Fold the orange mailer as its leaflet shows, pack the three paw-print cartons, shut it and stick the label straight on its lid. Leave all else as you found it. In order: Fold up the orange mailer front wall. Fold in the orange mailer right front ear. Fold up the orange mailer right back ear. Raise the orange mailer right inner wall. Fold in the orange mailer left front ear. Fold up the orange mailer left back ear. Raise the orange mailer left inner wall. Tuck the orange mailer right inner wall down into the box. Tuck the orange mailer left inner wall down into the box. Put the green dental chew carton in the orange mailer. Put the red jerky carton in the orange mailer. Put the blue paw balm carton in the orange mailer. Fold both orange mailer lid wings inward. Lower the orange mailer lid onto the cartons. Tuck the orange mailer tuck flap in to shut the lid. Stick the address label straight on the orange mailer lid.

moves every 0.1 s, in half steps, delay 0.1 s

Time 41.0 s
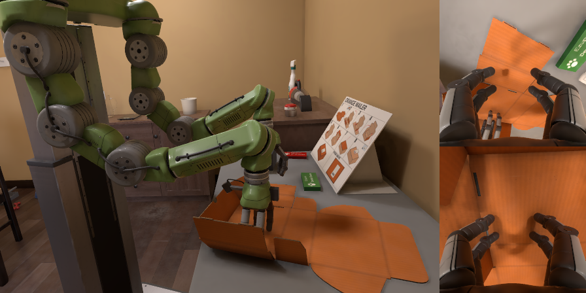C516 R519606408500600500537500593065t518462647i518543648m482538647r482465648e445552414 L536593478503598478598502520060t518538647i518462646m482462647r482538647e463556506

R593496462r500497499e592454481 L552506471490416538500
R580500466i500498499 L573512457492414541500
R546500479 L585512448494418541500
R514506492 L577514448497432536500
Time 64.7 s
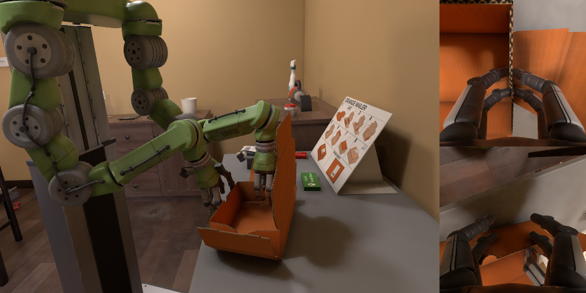C516 R496600448535590526526464589060t518462646i518538646m482538646r482462646e402567418 L530603456501600500536500593000t518504644i518489647m482493640r482507639e464553494

hold
hold
R467504484
R437502467
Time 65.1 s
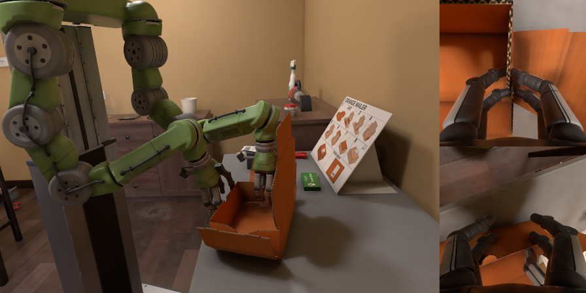C516 R496600448535590526526464589060t518462646i518538646m482538646r482462646e402567418 L530603456501600500536500593000t518502644i518486647m482493640r482507639e464553494

R437480451499500504500
R457452441496502507500
R468434434494502510500
R471426431495502512500m500499500
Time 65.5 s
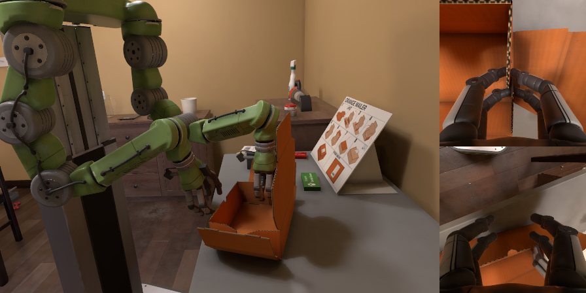C516 R484594437533591525528466590060t518462646i518538646m482538646r482462646e392565417 L530603456501600500536500593000t518501644i518486648m482493640r482507639e464553494

R477430432495502514500
R488442431497500513500
R508450423499500511500
R527454416499502511500e561446488 Le502502499
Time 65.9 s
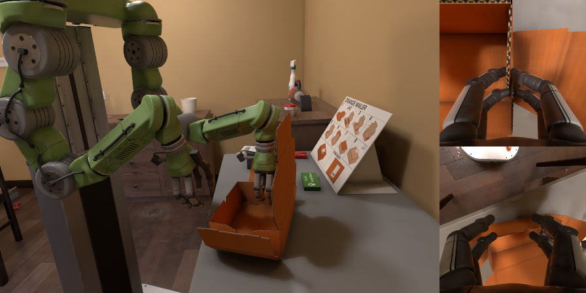C516 R480581422525594523531469590060t518462646i518538646m482538647r482462646e400559418 L530603456501600500536500593000t518501644i518486648m482493640r482507639e464553494

R545456411499502511500
R552458407500500508500
R551464405500500506500
R543468408500500506500
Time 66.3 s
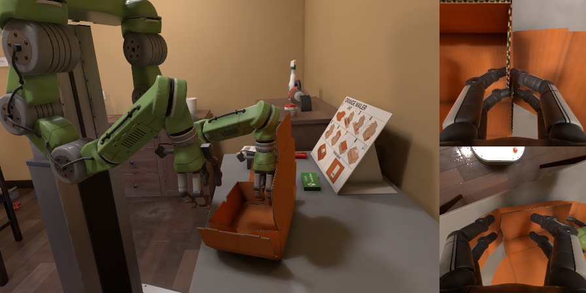C516 R488573406520595524533471590060t518462646i518538646m482538647r482462646e412550414 L530603456501600500536500593000t518501644i518486648m482493640r482507639e464553494

R526480412500500506500
R507490411499502504500
R487502404505502503500
R471510394511500501500
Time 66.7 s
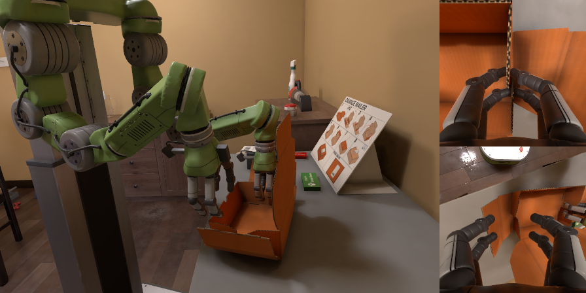C516 R494569387515596525534471589060t518462646i518538646m482538647r482462646e423540406 L530603456501600500536500593000t518501644i518486648m482493640r482507639e464553494

R466522389514500498500
R466532395518500497500
R472540420519500495500
R480548447519500493500
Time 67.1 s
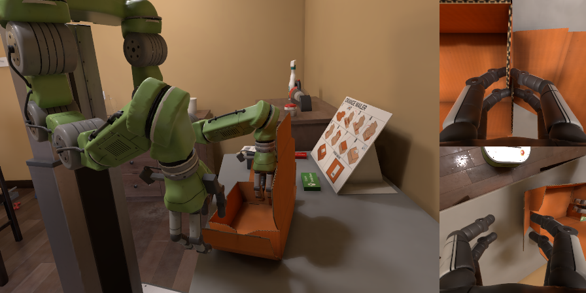C516 R487574363515591537534460585060t518462646i518538646m482538647r482462646e425535392 L530603456501600500536500593000t518501644i518486648m482493640r482507639e464553494

R490572480517500493500
R502590506517500493500
R511586532511502495500
R517566547505502497500
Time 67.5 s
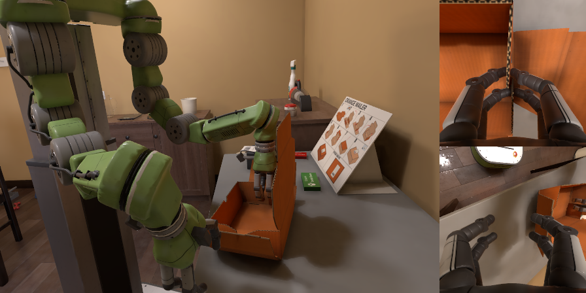C516 R486587359519585549532448579060t518462646i518538646m482538647r482462646e426543388 L530603456501600500536500593000t518501644i518486648m482493640r482507639e464553494

R513536540
hold
hold
R499500502
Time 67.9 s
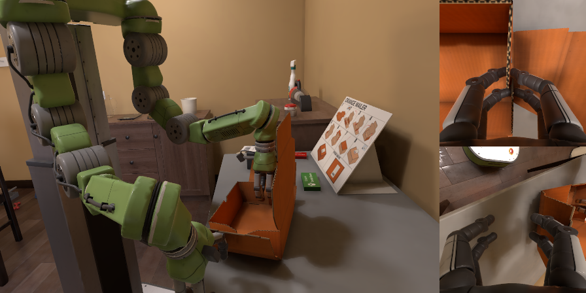C516 R488596365520584550531446578060t518462646i518538646m482538647r482462646e425550391 L530603456501600500536500593000t518501644i518486648m482493640r482507639e463553494

hold
hold
hold
Rt500513500i500517500m500518500r500512501
Rr500517498
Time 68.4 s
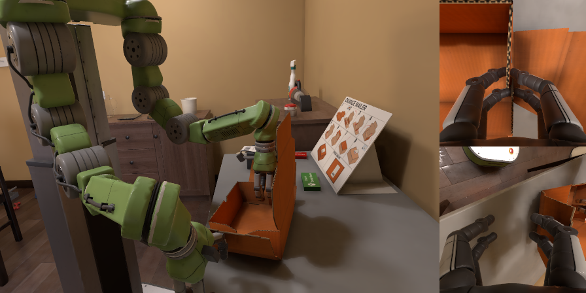C516 R488596365520584550531446578060t518463646i518538646m482538647r482463646e425550391 L530603456501600500536500593000t518501644i518486648m482493640r482507639e464553494

Ri500516500m500516500r500519496
Ri500511500m500511500r500519495
Rm500507500r500518493
Rr500517492
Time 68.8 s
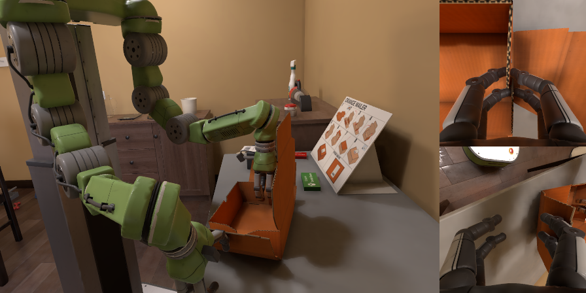C516 R488596365520584550531446578066t518475646i518557647m482557647r482482643e425550391 L530603456501600500536500593000t518501644i518486648m482493640r482507639e464553494

Rr500517491
Rr500516490
Rr500515489
Rr500514488
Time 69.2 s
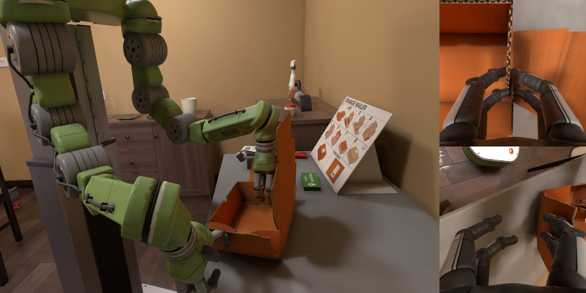C516 R488596365520584550531446578069t518475646i518560647m482561647r482506631e425550391 L530603456501600500536500593000t518501644i518486648m482493640r482507639e464553494

Rr500513488
Rr500510488
R503496505r500507490 L498504501500500500500
R517478524500498500500r500503492 L498506501495500491500
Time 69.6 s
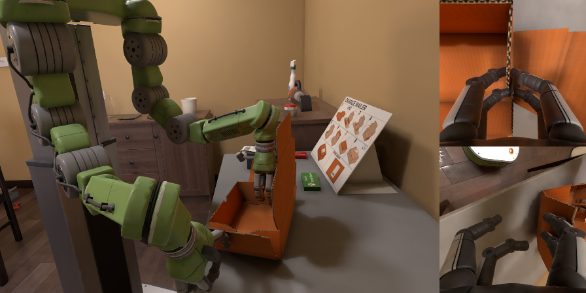C516 R488596365520584550531446578069t518475646i518560647m482561647r482519619e425550391 L530603456501600500536500593000t518501644i518486648m482493640r482507639e464553494

R533458545498496501500r500501493 L496508501493498481500
R542446555496496501500r500501494 L495510503491496475500
R540448556498496501500r500500494 L495510503491496475500t500499499i500506498
R524466537t500501500r500500493 L495508503493498483500t501499498i500510497
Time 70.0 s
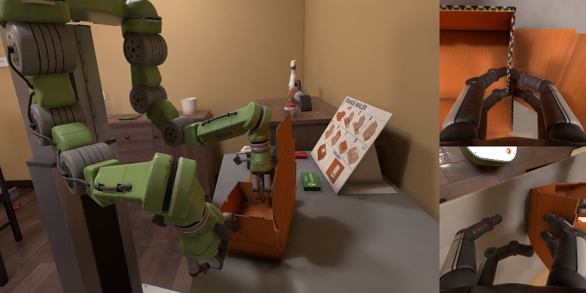C516 R494590372519585550530447579069t518475646i518560647m482560647r482523609e427548394 L530603455512599496535500594000t518501644i518486648m482493640r482507639e457557497

R510488514500498500500t500502500i500503499m500502499r500500494 Lt501499497i500514496
Rt500503499i500504499m500503499r500499494 Lt501496496i500515495
Rt500504498i500505498m500504498r500499495 Lt501493496i500515495
Rt500504497i500506498m500505498 Lt501489496i500514495
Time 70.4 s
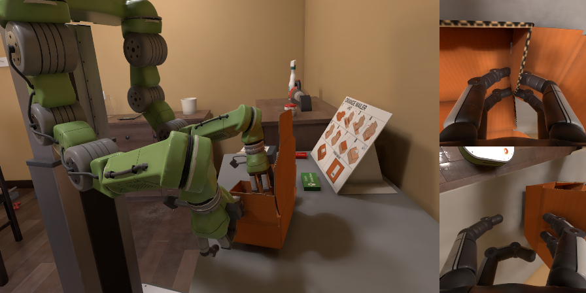C516 R498585377518585550529447580067t518477646i518560647m482560647r482522601e429547395 L530603455520598493534500594000t519505643i518490647m482494639r482507639e453559500

Rt500503497
Rt500503497i500503500m500502500
Rt500503497i500500501m500499501
Rt500503497i500498502m500497503
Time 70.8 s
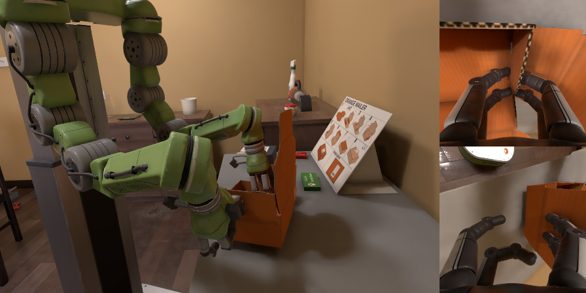C516 R498585377518585550529447580066t518482642i518563646m482563645r482522598e429547395 L530603455520598493534500594000t519504644i518490648m482494640r482507639e453559500

Ri500496503m500495503
R502498508t500502498i500496502m500495503
R515490531494498502500m500496501
R529482554490496503500t500501498i500501498m500500498
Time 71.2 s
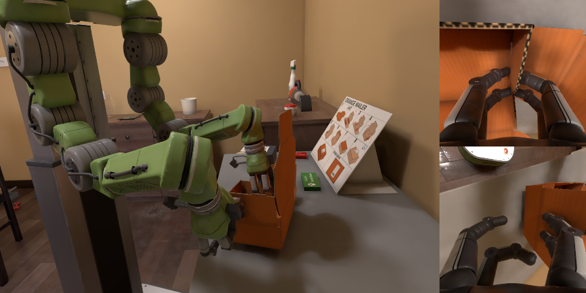C516 R498585377518585550529447580056t518485639i518557649m482557649r482522598e429547396 L530603455520598493534500594000t519504644i518490648m482494640r482507639e453559500

R535486567i500506496m500507496
R528498567496500501500i500507495m500507495
R522514558498500501500i500510495m500510495
R517528547t500501499i500514496m500514496
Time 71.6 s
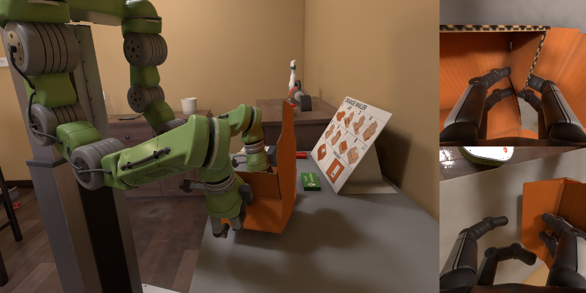C516 R504583390517587546528451583054t518486637i518556645m482555646r482522598e431549400 L530603456520598493534500594000t519505645i518490648m482494639r482510640e453559500

R522540527496500499500i500514498m500516497 Li500501498
R526544512489500499500 Lm500511495r500482491
R525540516481500499500 Li500501497
R518532530470502498500i500494505m500494505 Li500504496m500510495r500480490
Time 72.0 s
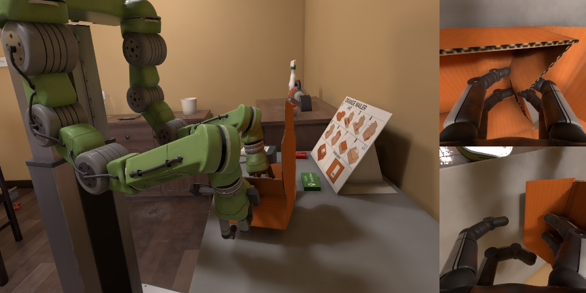C516 R508590392517588544527453584060t518486637i518562644m482563644r482522598e432553402 L530603456520598493534499594002t520505645i518487647m482496639r482513642e453559500

R513522540466502497500i500493505 Lt500493497i500508496r501478489
R510510537470502498500i500493505m500493505 Lt500495498i500505500m500509495r500485493
R504502522483502498500i500499501m500495503 Li500504501r500486493
Rt500500499i500503498m500500499
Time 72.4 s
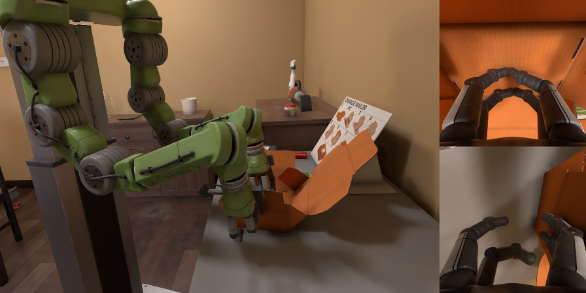C516 R512595399519595526527469591054t518486636i518557649m482558649r482522598e429555408 L530604456520598493534500594000t520498642i518487647m482496639r482507640e453559500

Ri500504498m500503498 Lt500496497i500504499
Li500504499
Ri500502499
Rm500502499
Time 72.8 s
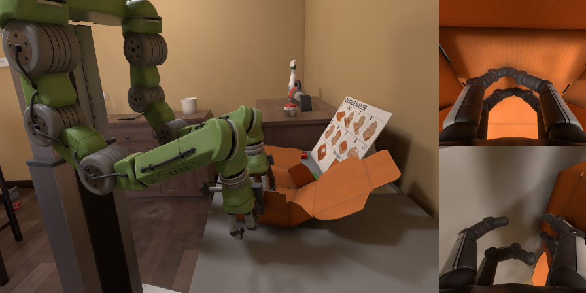C516 R512595399519595525528470591058t518487635i518560647m482559648r482522598e429555408 L530604455520598493534500594000t520498642i518486648m482496639r482507640e453559500

Ri500485501m500486501
Ri500479502m500479502
Ri500480501m500480501
Ri500484499m500483499
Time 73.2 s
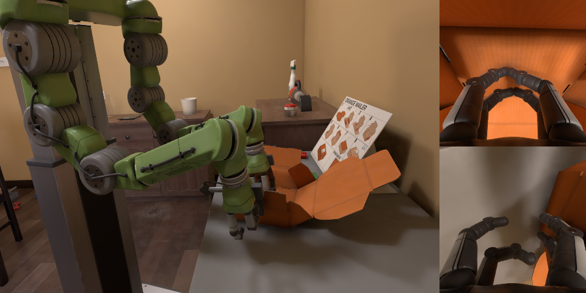C516 R512595399519595525528470591047t518486635i518549648m482549648r482522598e429555408 L530604456520598493534500594000t520497642i518486648m482496639r482507640e453559500

Ri500490498m500490498
hold
Rt500499502
hold
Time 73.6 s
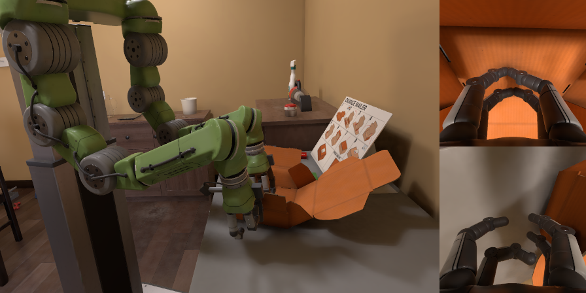C516 R512595399519595525528470591033t518484639i518533646m482533647r482522598e429555408 L530604456520598493534500594000t520497642i518486648m482496639r482507640e453559500

Rt500498503
hold
Rt500499502
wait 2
R497508505472504495500
R498516509445510488500
R497518511435514482500
R496514507441514481500m500500499
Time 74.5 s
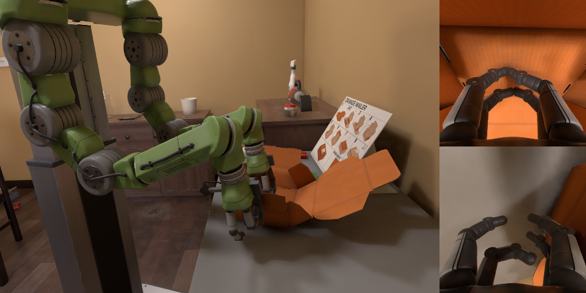C516 R512597399525597501531492595033t518484640i518533646m482533647r482522598e422559414 L530604455519598493534500594000t520497642i518486648m482496639r482507640e453559500

R497510505463508485500
hold
L500500500
hold
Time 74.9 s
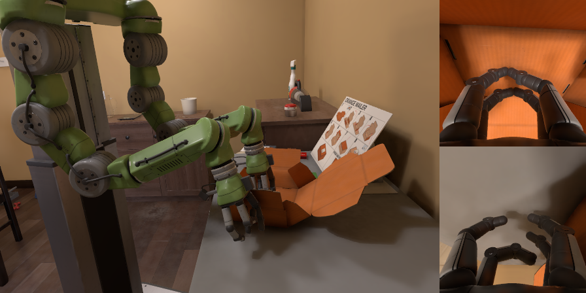C516 R512599399532592478536510593033t518484640i518533646m482532646r482522598e417561417 L529604456520598493534500594000t520497642i518486648m482496639r482507640e453559500

Rm500500501
R496498501
hold
hold
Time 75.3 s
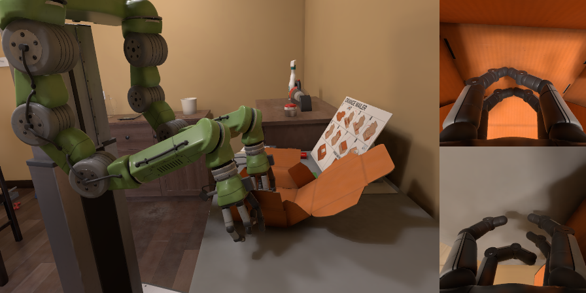C516 R512599399532592478535509593033t518484640i518533646m482533647r482522598e417561417 L530604456520598493534500594000t520497642i518486648m482496639r482507640e453559500

hold
Rt500495501i500496501m500497500r500497510
Ri500496500r500493513
Ri500497500r500492513
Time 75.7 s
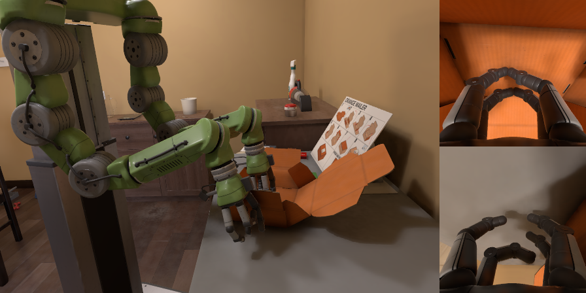C516 R512599399532592478535509593034t518482640i518531647m482531647r482521603e417561417 L530604456520598493534500594000t520497642i518486648m482496639r482507640e453559500

Rt500499500r500491513
Rr500490512
Rr500489512
Rr500488511
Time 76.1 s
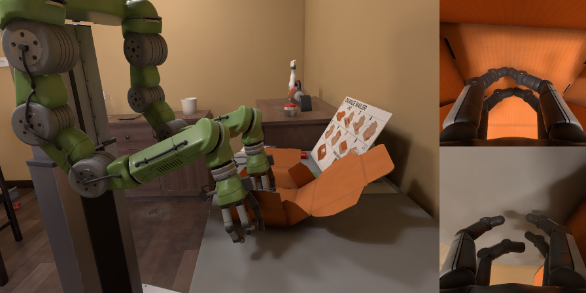C516 R512599399532592478535509593034t518480640i518530647m482530647r482510619e417561417 L530604456520598493534500594000t520497642i518486648m482496639r482507640e453559500

Rr500487511
Rr500486510
Rt500497502r500485509
Rt500492505r500486507
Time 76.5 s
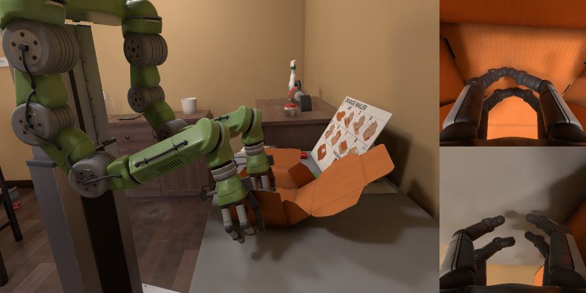C516 R512599399532592478535509593034t518480641i518530647m482530647r482494632e417561417 L530604456520598493534500594000t520497642i518486648m482496639r482507640e453559500

Rt500491506r500489506
R497492497r500492505 L498494501t499515505i500499499m500489508r500507507
R491466482t500498501r500494504 L498474501t499522505i500494499m500483508r500514507
R483442467507500502500r500495504 L498452501t499525504i500488499m500479506r500519505
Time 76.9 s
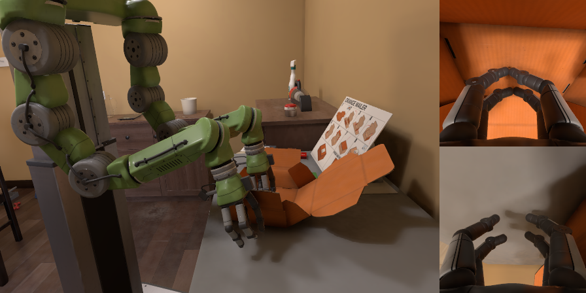C516 R511598398532592478535509593043t518470647i518530647m482530647r482481640e417561417 L530603456519598493534500594002t519505644i518486647m482492643r482509644e453559500

R476442482538496510500r500495504 L502436501499500504500t499521501i500484499m500480502r500520501
R474448505572492520500r500495504 L507430502497500513500t500519500i500482500m500481501r500519500
R491426521585490523500r500494504 L525424508494502531500t500518500i500481500m500482500r500518500
R508404531579492522500 L542422516491504542500t500513500i500486500m500486500r500513500
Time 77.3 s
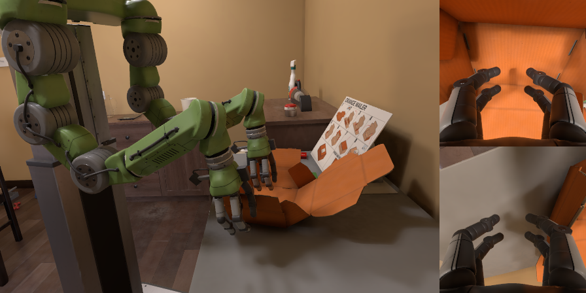C516 R507584398522596518532475591043t518471646i518529647m482530647r482473645e426554409 L531588456510599491534506594055t519536647i518465647m482465647r482535647e461551497

R521420546553496513500 L553430534492504531500m500492500
R521454556528498503500e524484489 L547448545e553436504
R510480545 L524470535
L504484515500500500500
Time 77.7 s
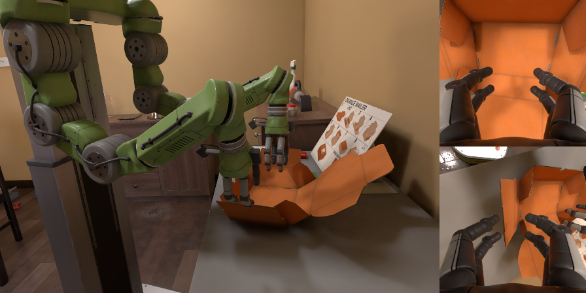C516 R511572408516589542532455583043t518471646i518529647m482530647r482471647e434547406 L540578463495599487535514593069t518543647i518458646m482457647r482543647e473538497

hold
hold
hold
hold
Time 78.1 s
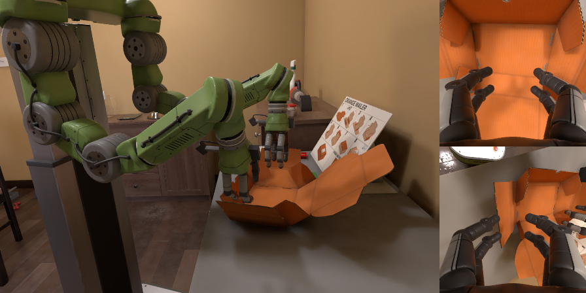C516 R510572408517589542532455583043t518471646i518529647m482530647r482471647e434547406 L540577463495599487535514593069t518543647i518458646m482457647r482543647e473538497

hold
hold
hold
hold
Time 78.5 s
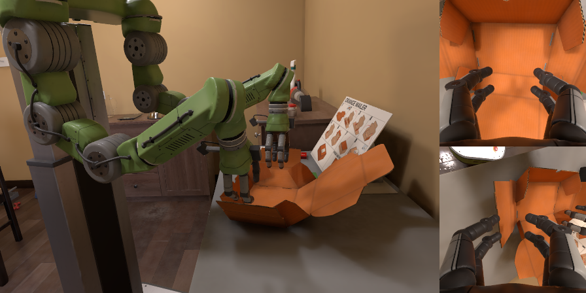C516 R511572408516589542532455583043t518471646i518529647m482530647r482471647e434547406 L540577463495599487535514593069t518543647i518458646m482457647r482543647e473538497

hold
hold
L496498501
hold
hold
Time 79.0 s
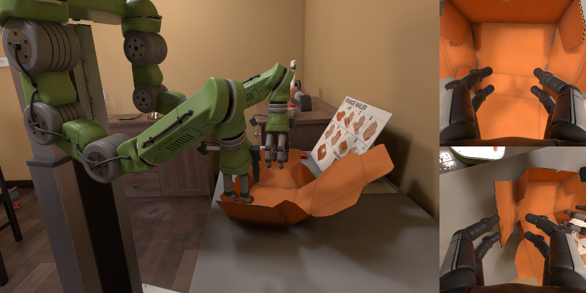C516 R511572408516589542532455583043t518471646i518529647m482530647r482471647e434547406 L540577463495599487535514593069t518543647i518458646m482457647r482543647e473538497

hold
hold
R487530481517500493500
R479560466532502487500
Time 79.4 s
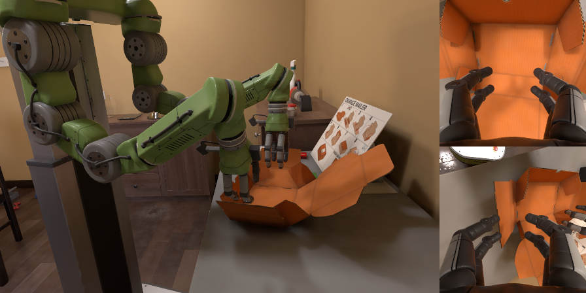C516 R511572408517589543532454583043t518471646i518529647m482530647r482471647e434547406 L540577463495599487535514593069t518543647i518458646m482457647r482543647e473538497

R483564476528502488500 L498498501
R495546497515502494500
R506530521
R509518535502500499500
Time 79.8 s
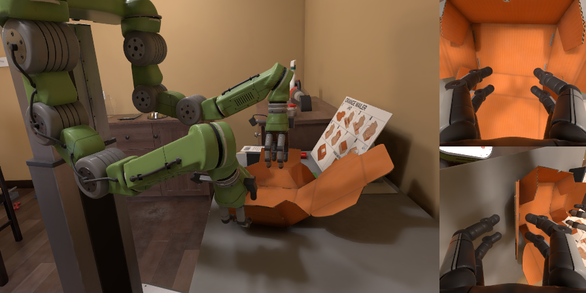C516 R508584405522579557529439573043t518471646i518529647m482530647r482471647e429555403 L540577463495599487535514593069t518543647i518458646m482457647r482543647e473538497

R508506529e507528504 Le502498499
hold
hold
hold
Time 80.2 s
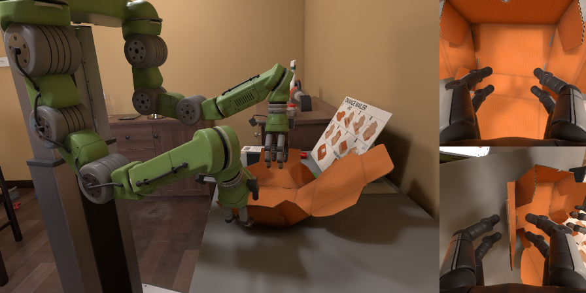C516 R510586409522579557529438573043t518471646i518529647m482530647r482471647e429560405 L540577463495599487535514593069t518543647i518458646m482457647r482543647e473538497

hold
R498500501
Rt500518501i500490502m500489501r500511501
Rt500521498i500486498m500485498r500515498
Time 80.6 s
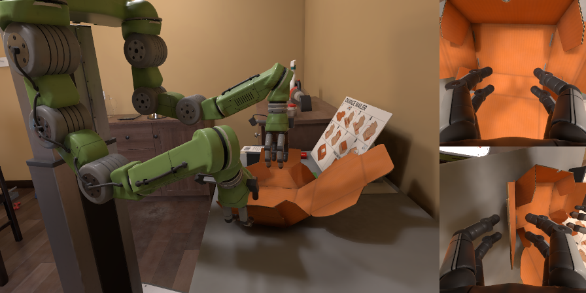C516 R510586409522579557529438573038t518475647i518528647m482528647r482472647e429559405 L540577463495599487535514593069t518543647i518458646m482457647r482543647e473537497

Rt500522496i500485497m500485497r500515497
Rt500515496i500484496m500484496r500516496
Ri500486497m500486497r500514497
Ri500487497m500488497r500512497
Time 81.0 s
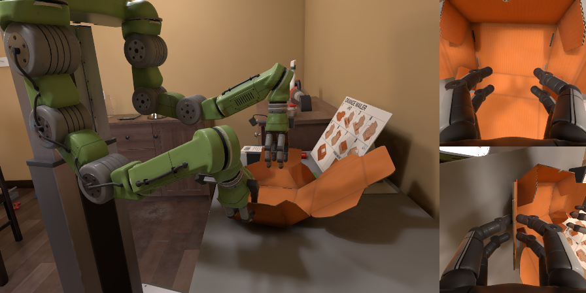C516 R510586409522579557529438573000t518496644i518511645m482510645r482492644e429559405 L540577463495599487535514593069t518543647i518458646m482457647r482543647e473537497

Rt501507497i500486496m500486496
Rt501511494i500486495m500486495r500510496
Rt501514493r500515494
Rt500517491r500516492
Rt500519489r500517490
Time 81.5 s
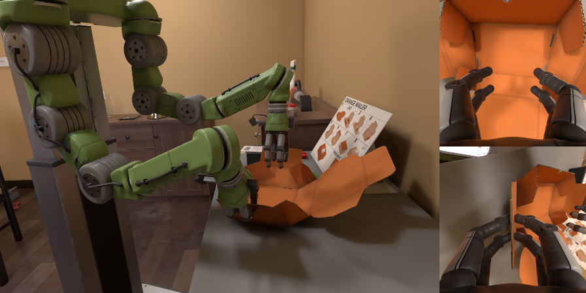C516 R510586409522579557529438573000t519495645i518509646m482508645r482494644e429559405 L540577463495599487535514593069t518543647i518458646m482457647r482543647e473537497

Rt499520488r500517490
hold
R498498499
R492492486498500501500
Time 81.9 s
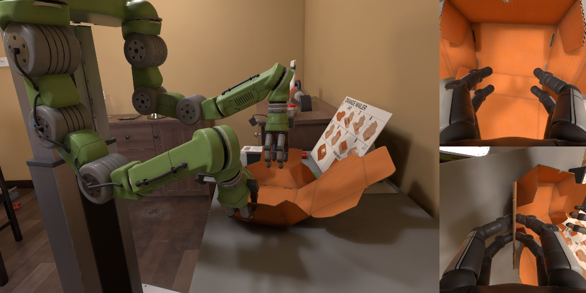C516 R510586409523579558529438573000t518498644i518511646m482510646r482496643e429559405 L540577463495599487535514593069t518543647i518458646m482457647r482543647e473537497

R486488471496500501500
R477490452494500502500
R474494441494500502500
R471498437493498504500
